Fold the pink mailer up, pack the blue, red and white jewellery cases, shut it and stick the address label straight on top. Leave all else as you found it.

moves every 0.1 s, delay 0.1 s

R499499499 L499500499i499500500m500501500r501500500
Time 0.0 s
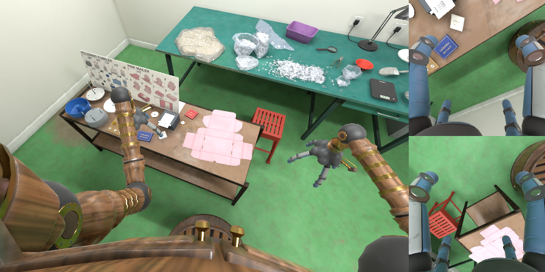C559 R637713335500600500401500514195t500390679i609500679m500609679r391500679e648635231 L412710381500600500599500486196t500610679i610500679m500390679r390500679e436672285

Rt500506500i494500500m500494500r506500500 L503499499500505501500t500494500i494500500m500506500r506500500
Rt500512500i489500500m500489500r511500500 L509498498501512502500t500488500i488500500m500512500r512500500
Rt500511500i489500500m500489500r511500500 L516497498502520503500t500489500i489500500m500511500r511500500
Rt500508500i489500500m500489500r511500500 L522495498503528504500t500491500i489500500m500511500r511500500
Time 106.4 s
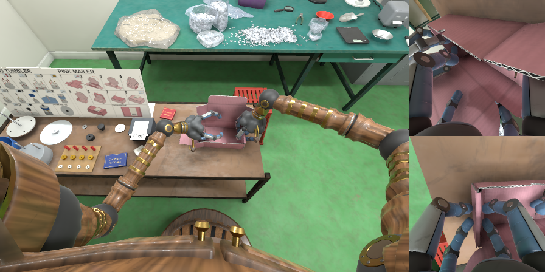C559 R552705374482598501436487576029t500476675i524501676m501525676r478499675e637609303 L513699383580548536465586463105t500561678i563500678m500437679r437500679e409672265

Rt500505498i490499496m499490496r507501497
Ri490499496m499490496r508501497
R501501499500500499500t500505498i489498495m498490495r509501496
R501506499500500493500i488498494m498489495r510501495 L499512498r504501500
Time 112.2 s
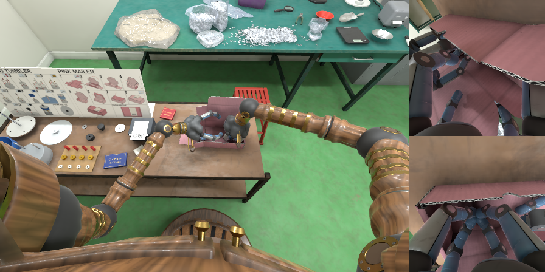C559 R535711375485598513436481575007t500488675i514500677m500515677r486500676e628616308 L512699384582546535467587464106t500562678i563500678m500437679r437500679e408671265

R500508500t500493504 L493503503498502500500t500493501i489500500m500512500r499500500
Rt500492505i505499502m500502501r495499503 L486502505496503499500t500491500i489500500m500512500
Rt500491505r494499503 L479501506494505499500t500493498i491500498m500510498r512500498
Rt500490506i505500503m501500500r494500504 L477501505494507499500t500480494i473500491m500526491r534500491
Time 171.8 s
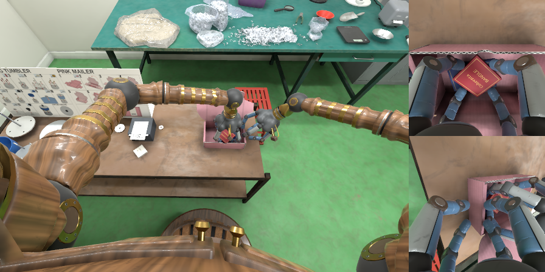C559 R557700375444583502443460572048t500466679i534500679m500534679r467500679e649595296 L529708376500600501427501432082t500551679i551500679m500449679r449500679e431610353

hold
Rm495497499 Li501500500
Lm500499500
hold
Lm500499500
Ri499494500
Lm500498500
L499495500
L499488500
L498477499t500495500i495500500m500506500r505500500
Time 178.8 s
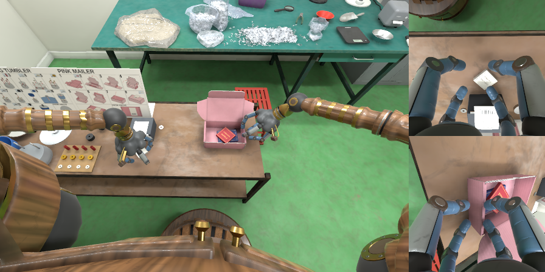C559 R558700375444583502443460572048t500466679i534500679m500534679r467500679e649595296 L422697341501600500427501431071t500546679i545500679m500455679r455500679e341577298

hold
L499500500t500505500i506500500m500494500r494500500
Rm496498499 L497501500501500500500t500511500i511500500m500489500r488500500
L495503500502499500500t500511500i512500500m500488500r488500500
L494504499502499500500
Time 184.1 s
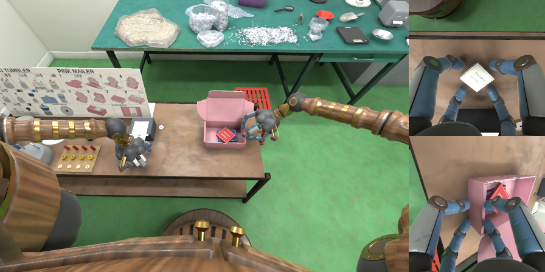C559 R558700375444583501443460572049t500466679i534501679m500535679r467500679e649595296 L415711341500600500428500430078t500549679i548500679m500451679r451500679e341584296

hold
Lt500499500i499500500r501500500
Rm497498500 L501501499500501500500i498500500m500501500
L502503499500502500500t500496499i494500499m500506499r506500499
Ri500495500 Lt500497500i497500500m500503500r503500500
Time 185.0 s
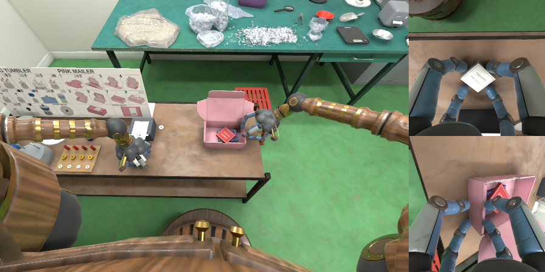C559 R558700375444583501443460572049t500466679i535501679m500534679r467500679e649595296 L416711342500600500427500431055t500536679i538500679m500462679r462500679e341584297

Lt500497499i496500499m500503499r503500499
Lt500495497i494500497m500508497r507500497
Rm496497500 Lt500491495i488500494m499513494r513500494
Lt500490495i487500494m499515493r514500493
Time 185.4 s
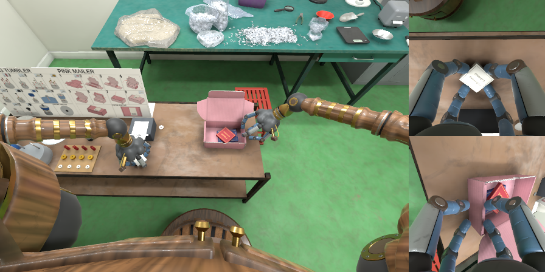C559 R558700375444583501443460572049t500466679i534500679m500534679r467500679e649595296 L416712342500600500427500431049t500534678i534500678m500465678r465500678e341584297

Lm499514494r514500494
Rm496497499
Ri498495501
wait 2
L501494499
L503485498
L510473499
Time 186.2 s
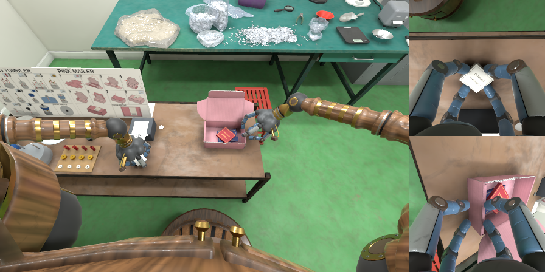C559 R558700375444583501443460572048t500466679i534500679m500534679r467500679e649595296 L416709341500600500427500431049t500534678i534500678m500465678r465500678e341582296

Ri499494500 L518464501
L528460506
L537462510e514487531
L544469513e521492540
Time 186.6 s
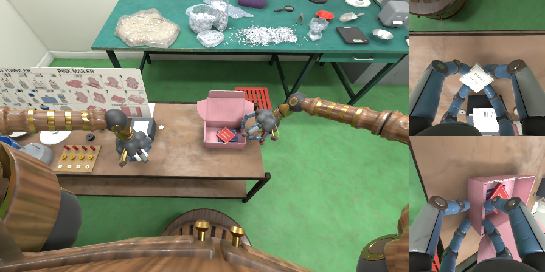C559 R558700375444583501443460572048t500466679i534500679m500534679r467500679e649595296 L428692344500600501427501431049t500534678i534500678m500465678r465500678e343575304

L549477515e527501544
L553486518e532509546
L555494519e538514547
L556498520e542515546
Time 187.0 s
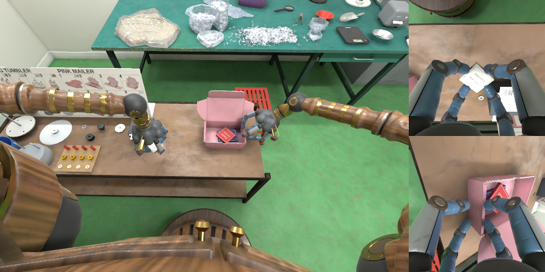C559 R557700375444583501443460572048t500466679i534500679m500534679r467500679e649595296 L450686351500600500427500431049t500534678i534500678m500465678r465500678e357578324

Ri498495500 L556498520e545515543
L557498520e546514539
L556498520e548511536
Ri498495499 L556499519e550510533
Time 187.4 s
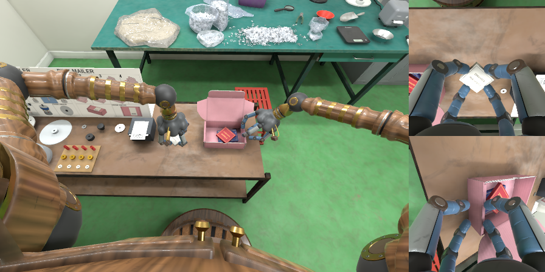C559 R557700375444583501443460572048t500466679i534500679m500534679r467500679e649595296 L475685360500600500427499431049t500534678i534500678m500465678r465500678e377583341

L556499519e551511529
L557499518501501499500e552509526
Rm497497500 L557500516e554509523
L557501515e553510519
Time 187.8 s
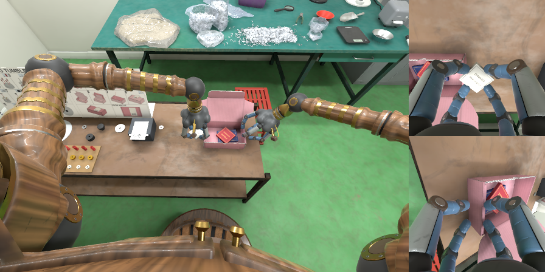C559 R557700375444583501443460572048t500466679i534500678m500534679r467500679e649595296 L496685367500600500427499432049t500534678i534500678m500465678r465500678e401587353

L556501513e554508516
L554504511e553509512
L549506510e549510508
Ri498494500 L536509507e536509504
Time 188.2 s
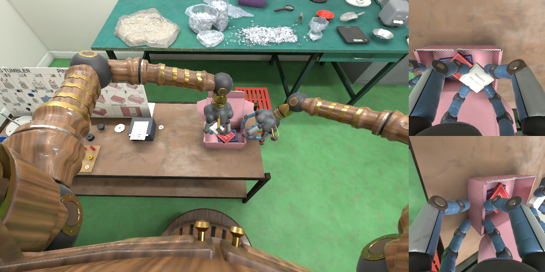C559 R557700375443582501443460572048t500466679i534500678m500534679r467500679e649595296 L523687373499600499427499432049t500534678i534500678m500465678r465500678e424591359

L522509504501500499500m498514494e524506502
Rm496496499 L509506501e511505500
hold
Ri497495500
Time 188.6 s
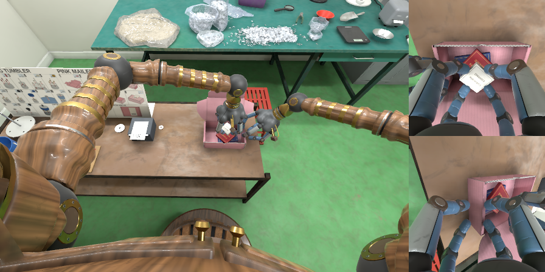C559 R557700375443582501443460572048t500466679i535500679m501534679r467500679e648595296 L529690374499600500427499432049t500534678i534500678m500465678r465500678e430592359

hold
Rm495496499
hold
hold
L498499500
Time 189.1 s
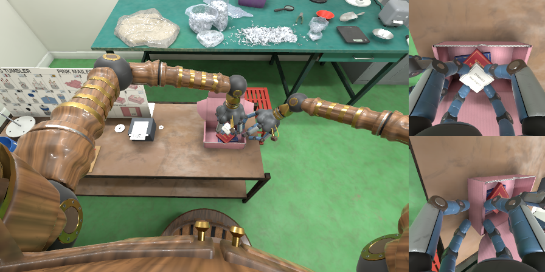C559 R557700375443582501443460572048t500466679i534500679m500534679r467500679e649595296 L529690375500600500427500432049t500534678i534500678m500465678r465500678e430592359

Ri497494500
hold
hold
L499508501
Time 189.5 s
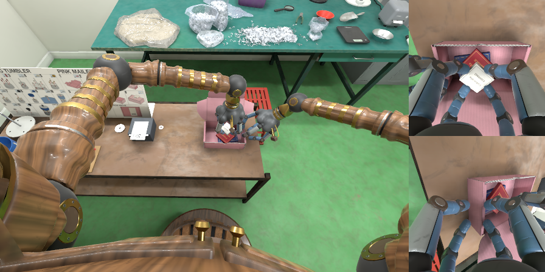C559 R557700375443582501443460572048t500466679i534500679m500534679r467500679e649595296 L529690375500600500427500432049t500534678i534500678m500465678r465500678e429592359

Rm496496498 L499517502
L499521502
L499521502
L499520501e505510498
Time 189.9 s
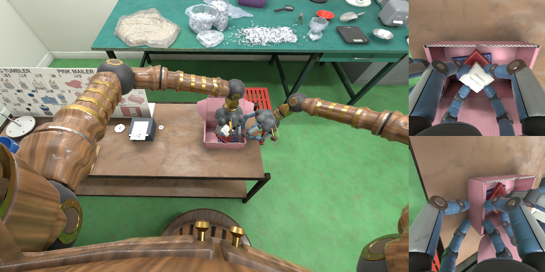C559 R557700375443582501443460572048t500466679i534500679m500534678r467500679e649595296 L529699376500600500427500432049t500534678i534500678m500465678r465500678e431598358

L499517500e506506499
L500512499e504507498
Rm496497499 L500507499t500494498i491500497m499511496r510499496
L499504499t500498499i497500499m500504499r504500499
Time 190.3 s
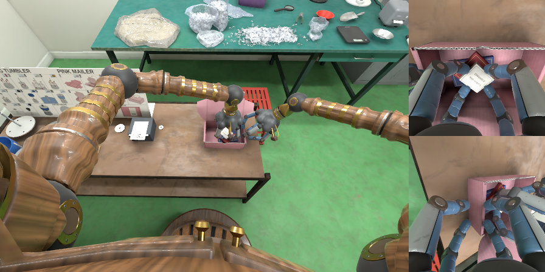C559 R557700375443582501443460572048t500466679i534500679m500534678r467500679e649595296 L529704376500600500427500432050t500534678i534500678m500465678r465500678e432600357

Lt500501500i501500500m500499500r499500500
Rm496496500 Lt500501500i501500500m500499500r499500500
Lt500501500i502500500m500498500r498500500
Lt500502500i502500500m500498500r498500500
Lt500503500i502500500m500497500r498500500
hold
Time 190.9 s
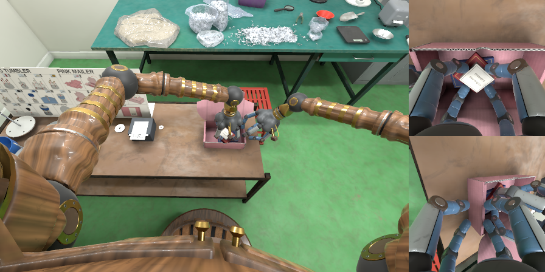C559 R557700375443582501443460572048t500466679i534500679m500534679r467500679e649595296 L529705376500600500427500432058t500539679i538500679m500461679r461501679e432600357

Lm500499500
hold
Lt500499500
Rm496496499
Ri497495499 Lt500501500i501500500
Rm496496498 Li502500500r499500500
hold
R501504499 L499498499i501500500
R501500499 L499490499
R501495498m497497499 L499480500m500499500
R501488498 L497469500t500501500e494484504
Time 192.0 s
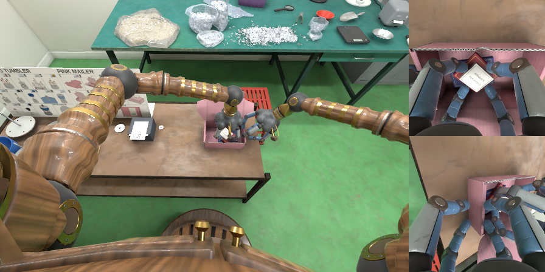C559 R557699374444583501443460572047t500466679i533499679m499533678r467500679e649594295 L529702376500600500427500432060t500540679i540500679m500460679r460501679e431598357

R501482499 L493462499500500498500t500498500i498500500m500502500r502499500e486480504
R504480499i501502501m502502501 L480464499500500495500t500492500i492500500m500508500r508499500e466485499
R508482499500501500500i502504501m503503501 L467472499499500491500t500499500i498500500m500502500r502500500e448489493
R511484498500501500500i502504501 L453479501499500487500t500496499i493500498m500507498r507500498e433473489
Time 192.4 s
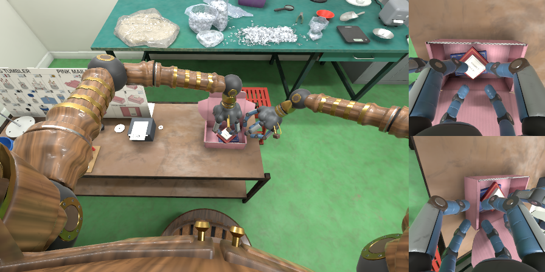C559 R559693374445583502443461572046t500466679i532496679m498532678r467500679e651589294 L523687376505600501427504432052t500535679i536500679m500464679r464500679e415591357

R514486499 L444484501499500484500t500496500i497500500m500503500r503500500e427457484
R516486501499502501500i501501500 L443487503498499483500t500496501i497500501m500504501r504500501e429460477
R515487503497503502500t500501500i498501500m500499500r502500500 L447489505496497483500t500496501i498500501m500503501r503500501e430482467
R515487508495505504500i498501499r502500499 L453491510495493481500t500498499i497500499m500503499r503500499e434512458
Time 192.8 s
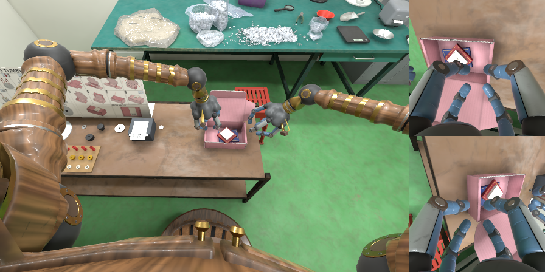C559 R566686375443582502446461575048t500466679i533500679m500534679r467500679e655586290 L499679377531595499432522430044t500532679i532500679m500468679r468500679e384575347

R516485513492507506500t500504498i493500497m500495498r507500497 L458493515493490478500t500499500i499500500m500501500r501500500e438533450
R516484518489509507500t500501500i499500500m500499500r501500500 L461495521491486476500t500499500i498500500m500501500r501500500e449547447
R516484522487511509500t500503499i495500499m500496499r505500499 L465496525490483474500e462557446
R513488526486513511500t500506498i491500497m500492497r508500497 L472501528489481474500e478564451
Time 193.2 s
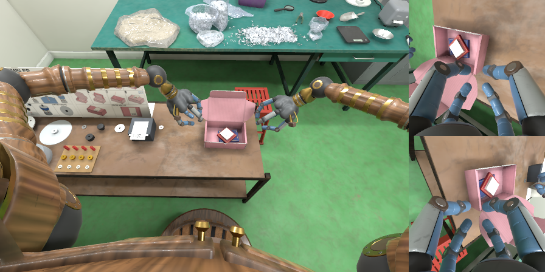C559 R573680381436577498458467585043t500469678i529500678m500531678r470500678e653589292 L485676384558582497452531418041t500530679i530500679m500470679r470500679e361592324

R510495528485514513500t500501501i501500501m500500501r500500501 L481506530488480475500e495566460
R506504530485515514500t500500501i499500500m500499500r501500500 L490513533487480476500e510565470
R502511532484516516500t500503499i496500498m500495498r505500498 L498519536486479477500e522562479
R499514529486514514500t500499500i503500501m500502501r497500501 L502520532488481481500e526552486
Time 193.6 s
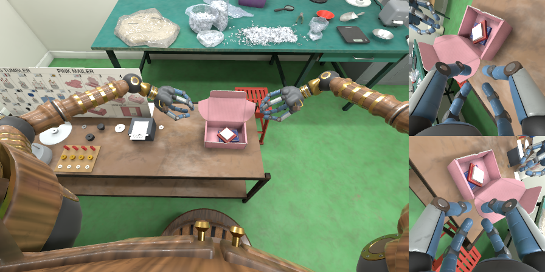C559 R577678394422562498483483597037t500471678i526500678m500528677r474500677e644600300 L479679399583556505490524404040t500529679i529500679m500470679r470500679e363619311

R498513522490511511500m500503502e469532517 L504516524491485486500e523538491
R498507512495507507500e479524509 L503509513495490491500e515523495
R499504502498503502500t500499501e489512504 L502504504e508511499
R500500499 Le504504501
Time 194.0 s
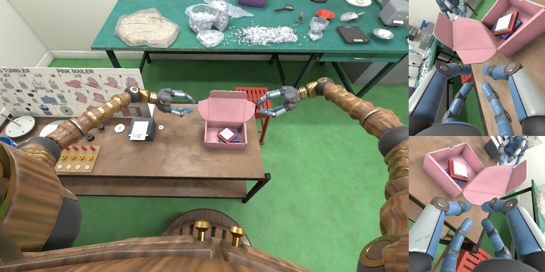C559 R576682402413550501498495600040t500470678i529500678m500529679r471500678e636609303 L480684408590541515511512401040t500529679i529500679m500470679r470500679e369629307

hold
hold
hold
hold
R501498499 L501499498
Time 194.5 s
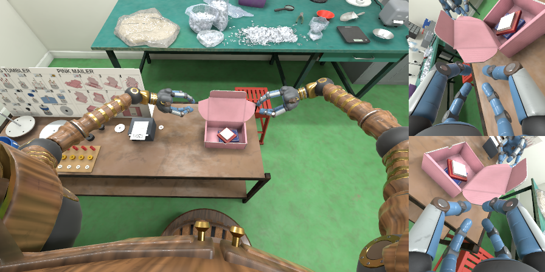C559 R576682402414550501499495600040t500470679i529500678m500529679r471500678e636609303 L480684408590541516512512401040t500529679i529500679m500470679r470500679e369630307

hold
hold
hold
R494499499 L509497498499502502500
R488499498501501501500 L519495497498505504500
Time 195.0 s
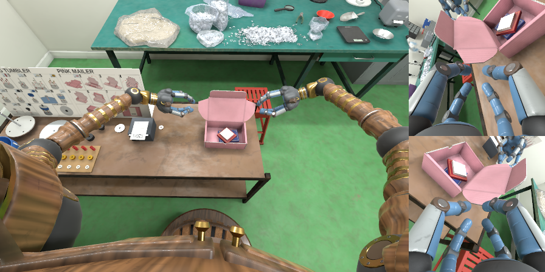C559 R576682403414551501499495600040t500470679i529500678m500529679r471500678e636609303 L481684408590541516512512401040t500529679i529500679m500470679r470500679e369629308

R481500499 L526495497498508505500
R478500499 L527495498498510505500e517484533
R479499499501500500500 L522497498497509503500e518487530
R486499499 L515498499498506502500
